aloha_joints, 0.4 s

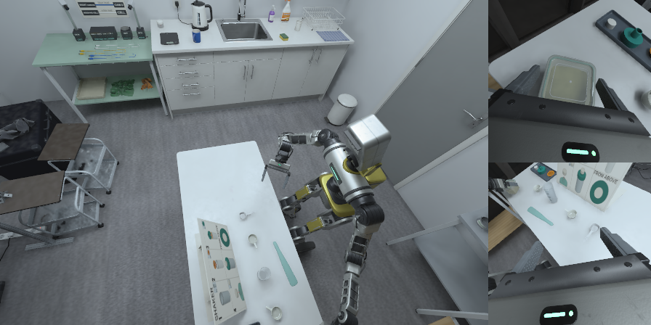R joints 32 37 -25 136 -116 80 3, 388 -63 260, 39 68 -62, 87 -50 0, 110. L joints -4 25 52 85 -149 52 -15, 351 686 46, 62 48 -62, 61 -79 0, 107. Torso joints 394. Base. Camera 736 392 1231, -19 -52 -83, -98 20 9
[-0.070, 0.443, 0.907, 1.478, -2.598, 0.906, -0.262, 0.98, 0.560, 0.642, -0.439, 2.373, -2.021, 1.403, 0.056, 1.00, 0.394, 0.000, 0.000, 0.000]

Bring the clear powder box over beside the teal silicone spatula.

[-0.071, 0.444, 0.909, 1.496, -2.604, 0.922, -0.251, 0.73, 0.559, 0.643, -0.438, 2.373, -2.021, 1.402, 0.055, 1.00, 0.394, 0.000, 0.000, 0.000]
